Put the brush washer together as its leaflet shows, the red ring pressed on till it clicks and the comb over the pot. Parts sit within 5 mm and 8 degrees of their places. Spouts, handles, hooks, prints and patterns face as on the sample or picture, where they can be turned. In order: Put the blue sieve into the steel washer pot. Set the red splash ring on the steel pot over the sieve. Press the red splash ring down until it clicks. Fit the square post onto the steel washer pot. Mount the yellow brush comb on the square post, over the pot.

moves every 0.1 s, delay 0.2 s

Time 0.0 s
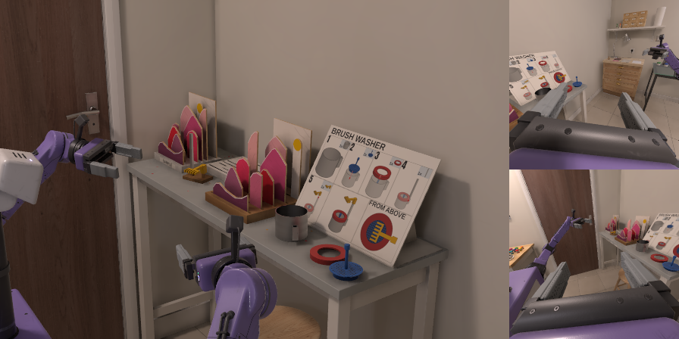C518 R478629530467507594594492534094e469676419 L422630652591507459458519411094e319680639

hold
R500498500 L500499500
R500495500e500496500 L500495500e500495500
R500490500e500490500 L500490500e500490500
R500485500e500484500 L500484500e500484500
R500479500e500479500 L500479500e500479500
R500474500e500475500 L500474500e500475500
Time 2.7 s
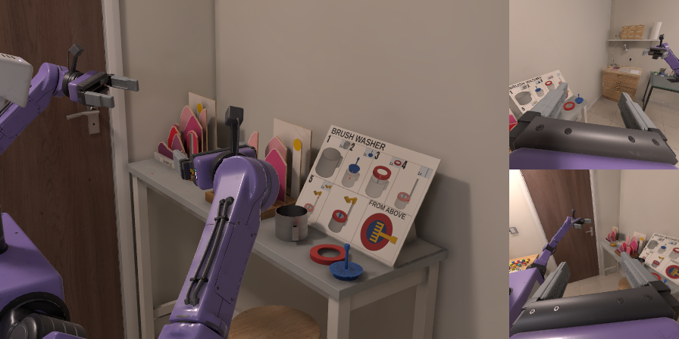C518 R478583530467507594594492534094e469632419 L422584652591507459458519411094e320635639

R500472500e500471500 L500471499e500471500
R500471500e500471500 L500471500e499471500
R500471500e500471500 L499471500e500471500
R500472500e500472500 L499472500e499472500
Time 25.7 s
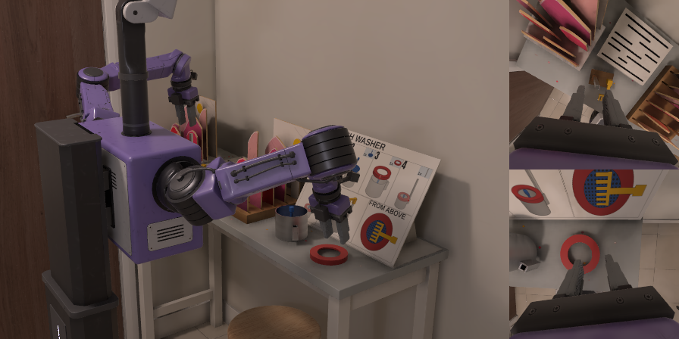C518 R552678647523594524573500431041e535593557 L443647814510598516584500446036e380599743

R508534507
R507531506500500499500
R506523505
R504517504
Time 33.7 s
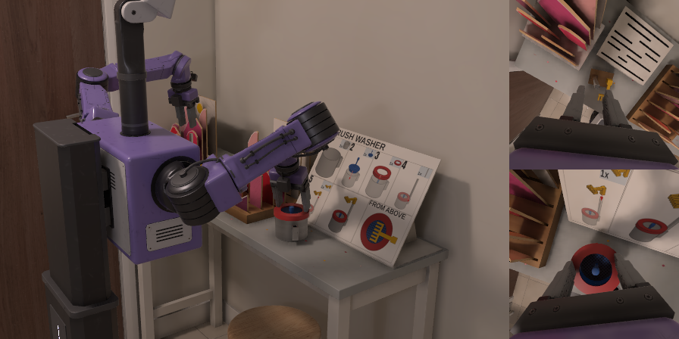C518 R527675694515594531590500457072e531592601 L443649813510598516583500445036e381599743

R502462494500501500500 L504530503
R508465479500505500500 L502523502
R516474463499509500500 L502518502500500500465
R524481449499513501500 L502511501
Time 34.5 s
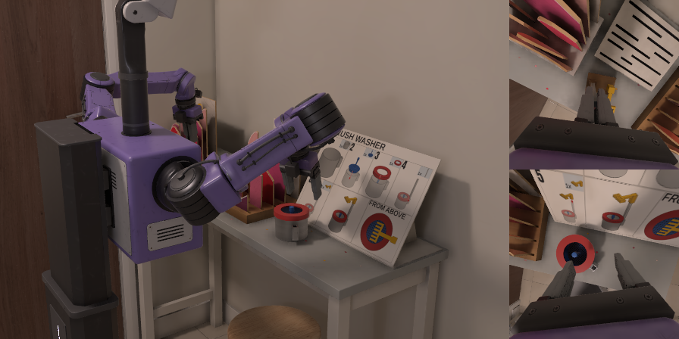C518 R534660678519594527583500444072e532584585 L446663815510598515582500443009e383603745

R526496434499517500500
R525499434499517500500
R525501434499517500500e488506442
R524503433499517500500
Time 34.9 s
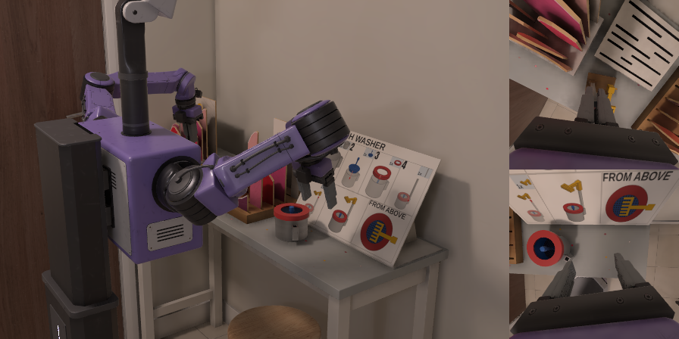C518 R543658656523595523571500430072e531583565 L446663815510598515582500443009e383603745

R524505433499517500500
R524507433499517499500
R524510434500517499500
R522511438500516499500
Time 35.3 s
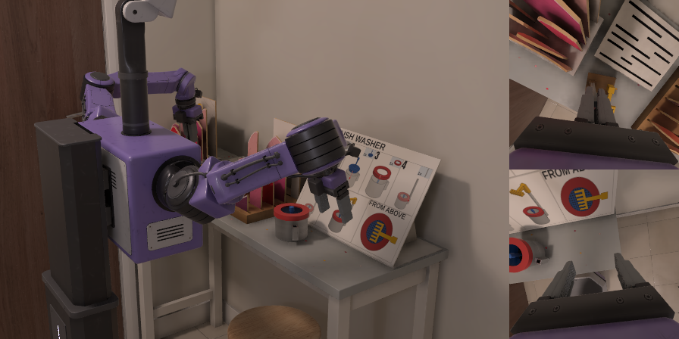C518 R551658635527594519557500418072e527586546 L446663815510598515582500443009e383603745

R519512445500514499500e483551453
R515510458500511499500e487548466
R510508471499508499500e491540476
R506505484
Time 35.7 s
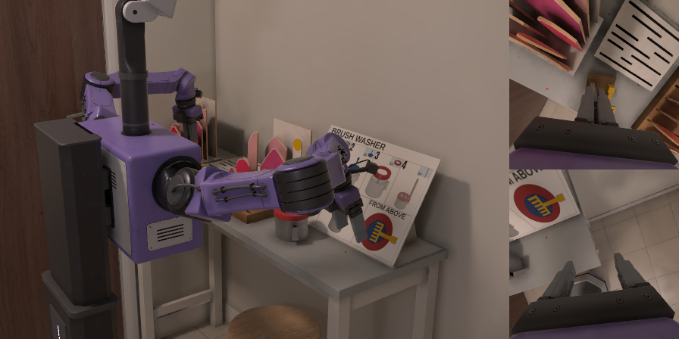C518 R558661615531594515542501409072e521598528 L446663815510598515582500443009e383603745

hold
hold
hold
L500497501
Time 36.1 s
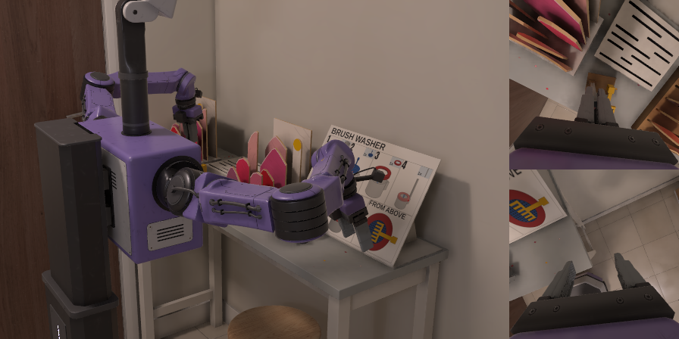C518 R560663609532594513537500407072e519609522 L446663815510598515582500443009e383603745

L500489501
L500475501
L500462499
L500454498
L502452495
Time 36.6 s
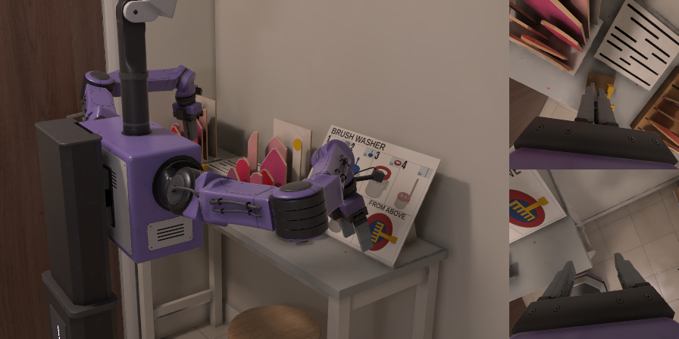C518 R560663610532594512537500407072e519608522 L446659815511598515582500443009e383602745

L507453488500502500500
L514454478500505500500
L521457465500508501500
L527459455500509501500
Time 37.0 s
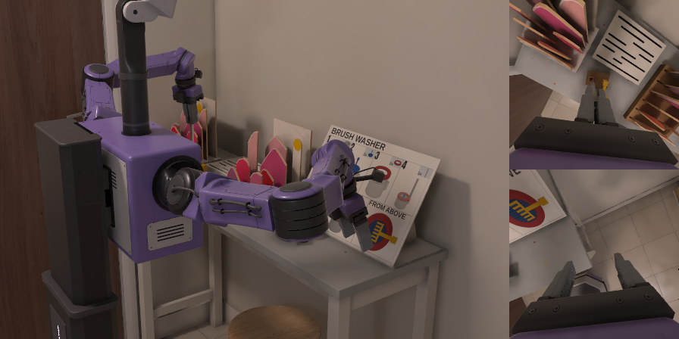C518 R560663610532594512537500407072e519608522 L447644813511598515582500443009e384597744

L531463448499510501500
L534466444499510500500
L535471442499511500500e504487495
L536474440499511500500e506495499
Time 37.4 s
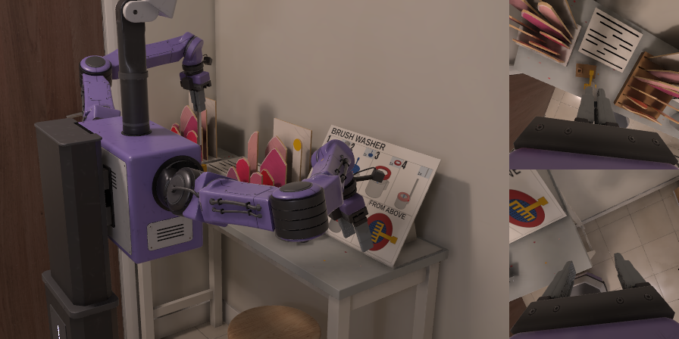C518 R560663609532594512537500407072e519608522 L456631799511598514576501435009e384591741

L536479439499511500500e509501503
L537482438499511500500e512498502
L537486437499511500500
L537489437499511500500
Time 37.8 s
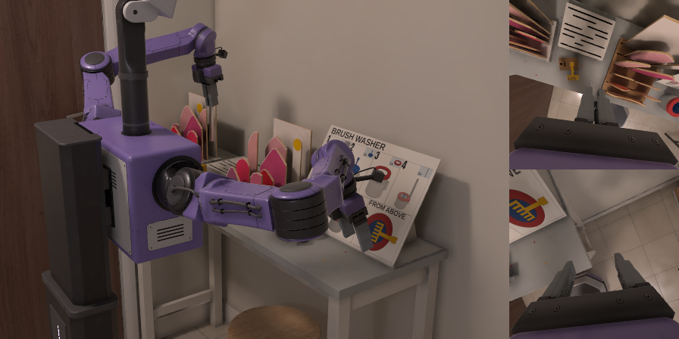C518 R560663609532594512537500407072e519608522 L467622780513598512567501426009e385588740

L537493436499511500500
L537496436499511500500
L537500436499511500500
L538503436499511499500
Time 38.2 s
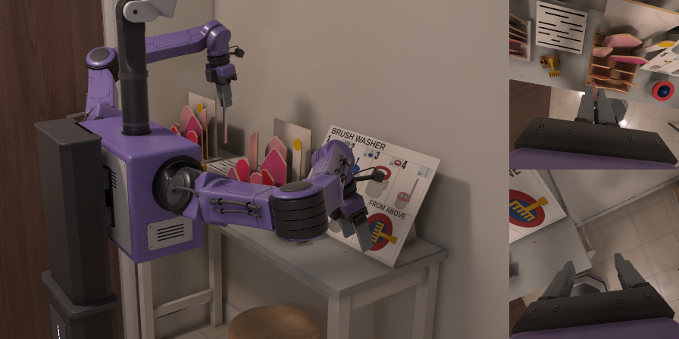C518 R560663609532594512537500407072e519608522 L479619760513599510558501418009e391584739

L538505435499511499500
L538507435499511499500
L537509435499511499500
L537511436499511499500
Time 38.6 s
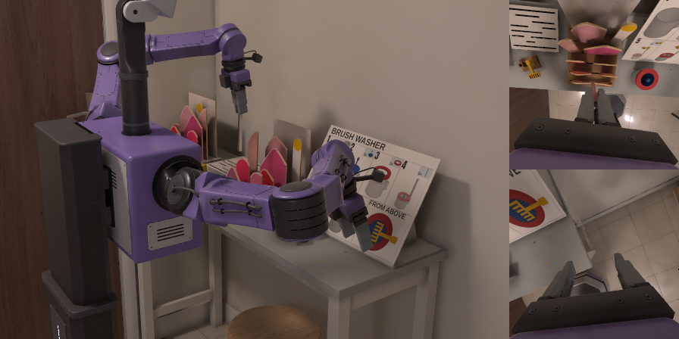C518 R560663610532594512537500407072e519608522 L492619739515599508547501412009e399579737

L537514436499511499500
L537515437500511499500
L537517437500511499500
L537518437500511499500
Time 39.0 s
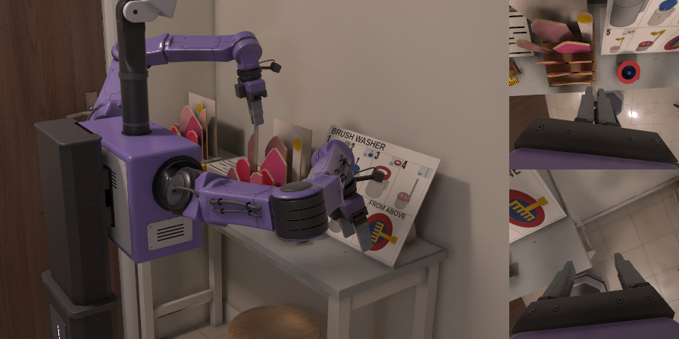C518 R560663609532594512537500407072e519608522 L503623719516599506536500407009e411576734

L537520437499511499500
L537521438499511499500
L536523438499511498500
L535524440499510498500
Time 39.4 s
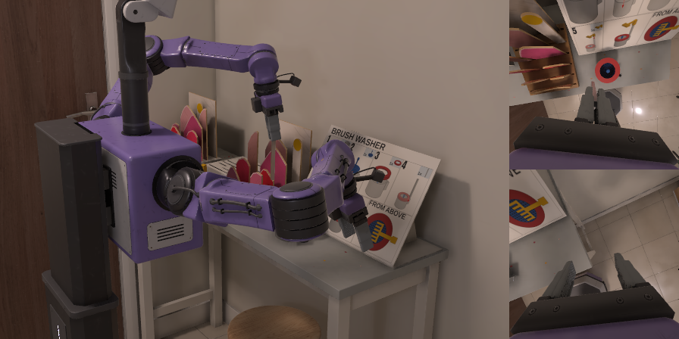C518 R560663609532594512537500407072e519608522 L515628699516598505524501403009e426574729

L530528448499509498500
L523532461499507499500
L515531477
L507526489
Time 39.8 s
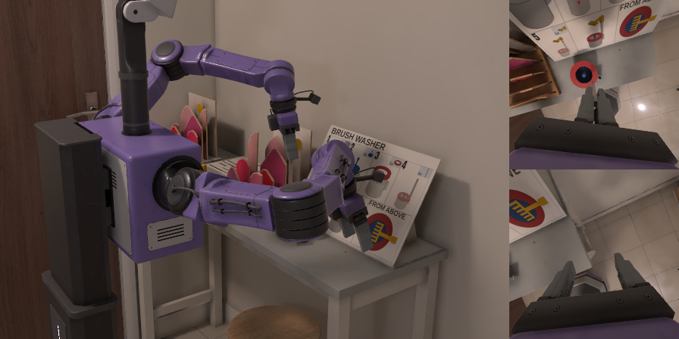C518 R560663609532594512537500407072e519608522 L526636680518598503513501401009e442576721

L503516497
hold
hold
hold
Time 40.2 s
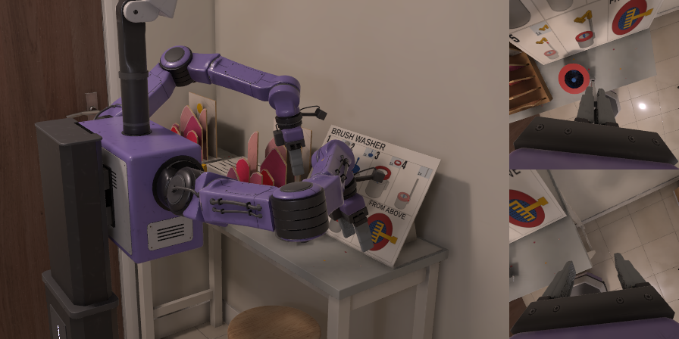C518 R560663610532594512537500407072e519608522 L529644676518598502511500401009e447580719

L500500500
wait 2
L499504499500501500500
L499508499500502500500
L499511499
L499511499500502500500
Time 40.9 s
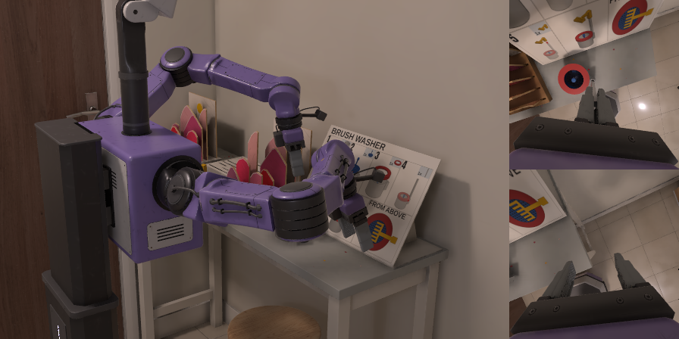C518 R560663609532594512537500407072e519608522 L529645676519598502511500401009e448581719

L499511499
L500511499
L500511500
L500510500
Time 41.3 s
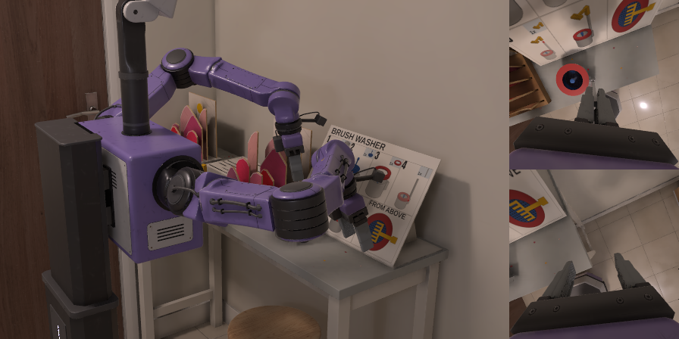C518 R560663609532594512537500407072e519608522 L529648676518598501509500400009e448582719

L500509500
L500508500
L500506500
hold
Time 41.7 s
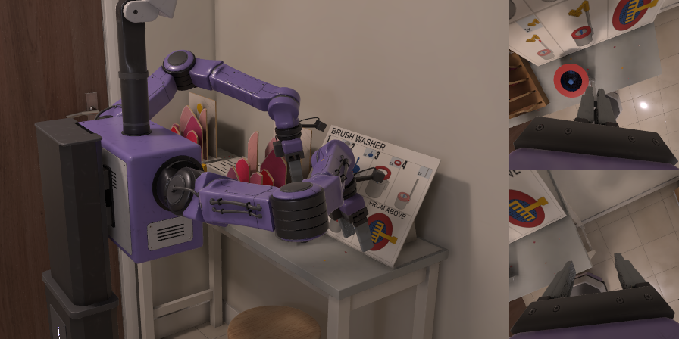C518 R560663609532594512537500407072e519608522 L529652676518598501508500400009e449583720

hold
hold
hold
L500505500
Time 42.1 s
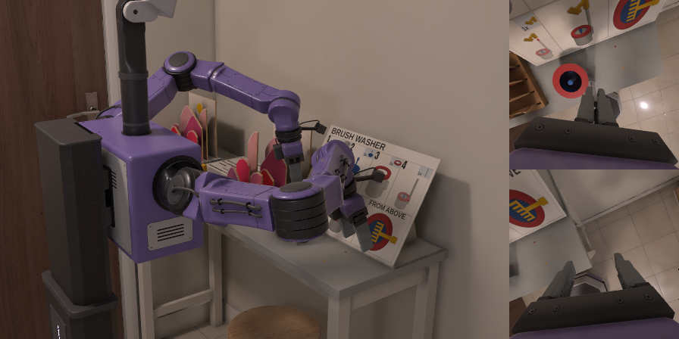C518 R560663609532594512537500407072e519608522 L529653676518598501508500400009e449584720

L500511500
L500517500
L500518501
L500516500
L500512500
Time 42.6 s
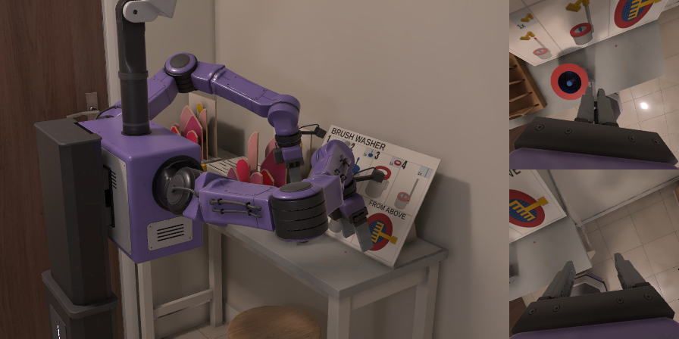C518 R560663609532594512537500407072e519608522 L529657676518598501508500400009e450585720

L500507500
hold
L500501500
hold
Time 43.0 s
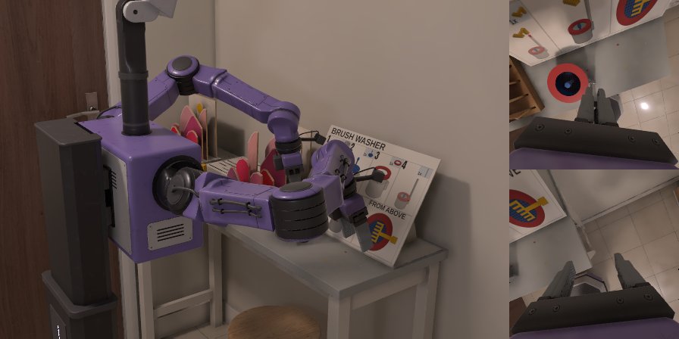C518 R560663609532594512537500407072e519608522 L529661676518598501508500400009e451587721

hold
L500501500500500500519
hold
hold
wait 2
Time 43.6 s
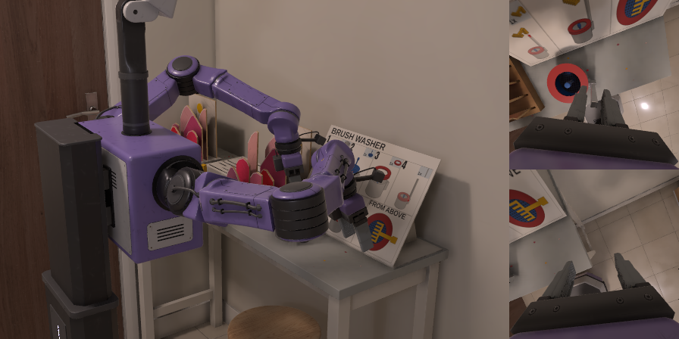C518 R560663609532594512537500407072e519608522 L529661676518598502508500400028e451587721

hold
hold
hold
hold
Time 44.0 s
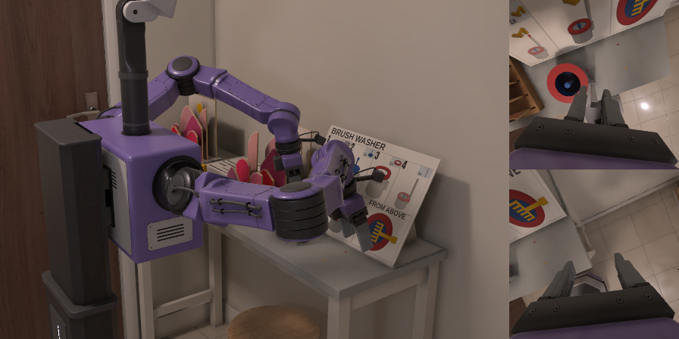C518 R560663609532594512537500407072e519608522 L529661676518598501508500400028e451587721

hold
hold
hold
L498493500
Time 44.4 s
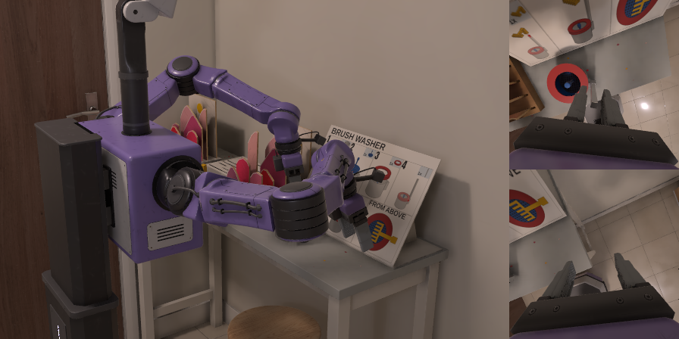C518 R560663609532594512537500407072e519608522 L529661676518598501508500400028e451587721

L497485500
L494470500
L491460501
L484459509500498500500
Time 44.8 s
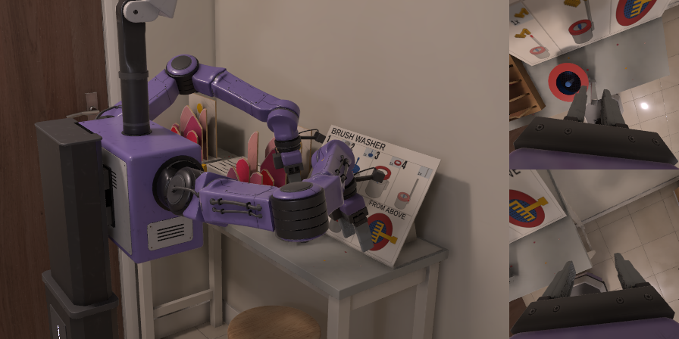C518 R560663609532594512537500407072e519608522 L528659676518598501508500400028e451586721

L477466520499496501503
L468480536499492502500
L461493549498490502500
L456502557498488503500
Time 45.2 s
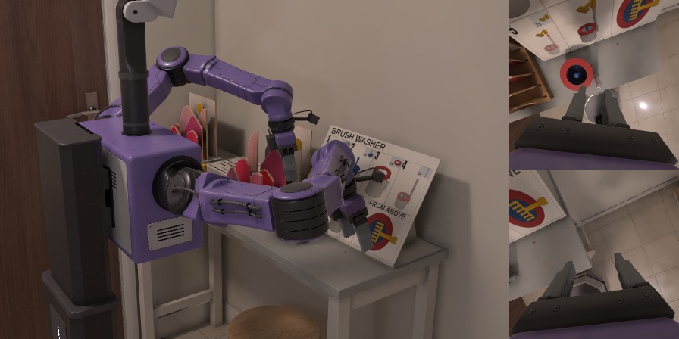C518 R560663609532594513537500407072e519608522 L523646679518598502511500401031e444581723

L454505561498488503500
L454504561498488503500
L454503561498488503504
L454501561498488503500
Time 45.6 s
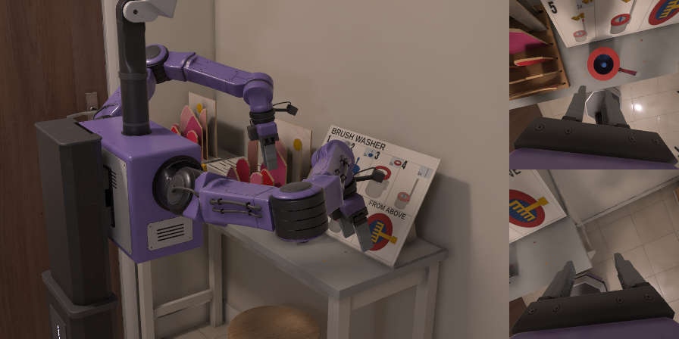C518 R560663610532594513537500407072e519608522 L509646697516599501523498403031e429581733

L454501561499488504504
L455501562499487504500
L456501562499487504500
L457502563499487503500
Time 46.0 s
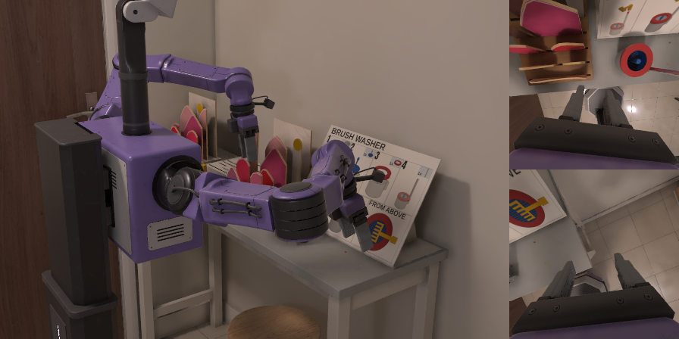C518 R560663609532594513537500407072e519608522 L494646716513599501536496407037e410586741

L458502564499488503503
L460504565499488503500
L462506566499488504500
L464509567499487504500
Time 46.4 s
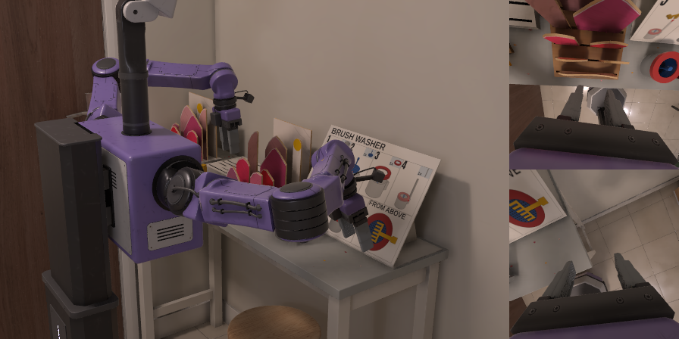C518 R560663609532594513537500407072e519608522 L480647736510599501549495413040e393592744

L466511568500487504500
L468513569500487503500
L471516570500487503500
L474520570500487503500
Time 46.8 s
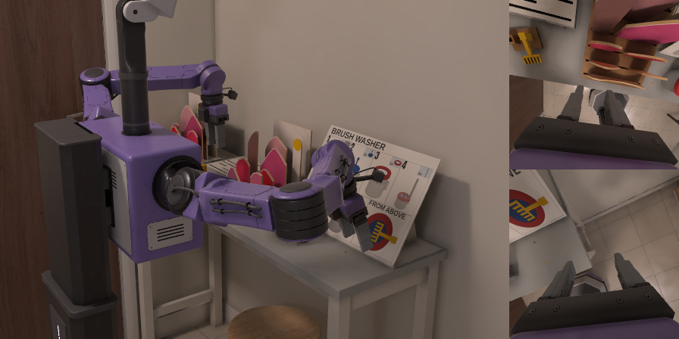C518 R560663609532594513537500407072e519608522 L469649758507600500561496421040e383600744

L477523570500487503500
L480527570501488504500
L483529569501488503500
L486531565501488503500
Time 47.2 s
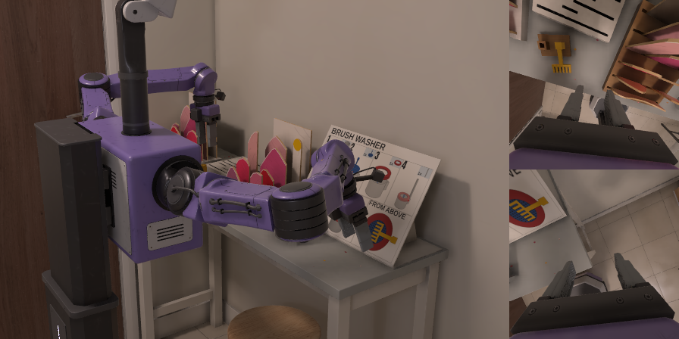C518 R560663609532594513537500407072e519608522 L461655780505600499571496430040e381603745

L489530559501489502500
L493525547501491502500
L495518534501494502500
L498510519
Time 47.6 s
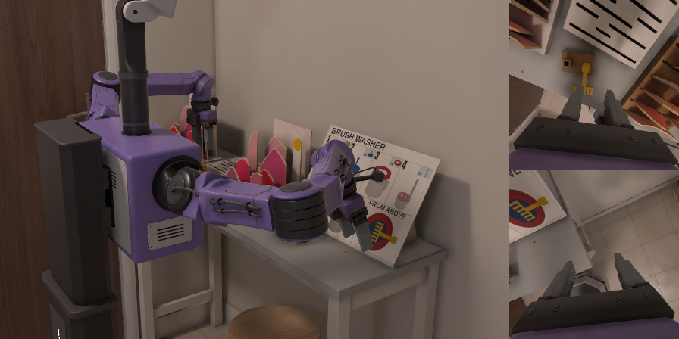C518 R560663610532594513537500407072e519608522 L456665800501600499580498440040e389603747

hold
hold
hold
hold
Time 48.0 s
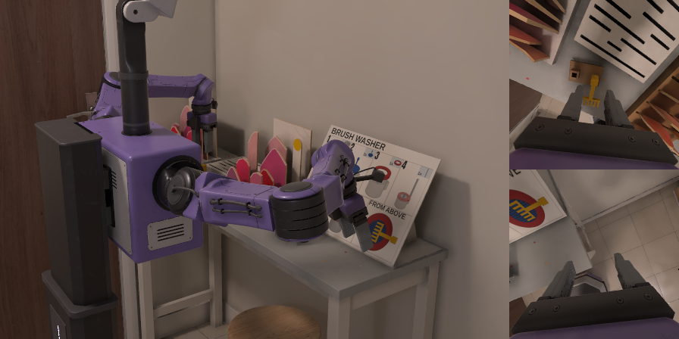C518 R560663609532594512537500407072e519608522 L455668806500600500582500443040e396603748

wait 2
L500507501
L501514501500501500500
L501527502
L502534502500502500500
L501537501
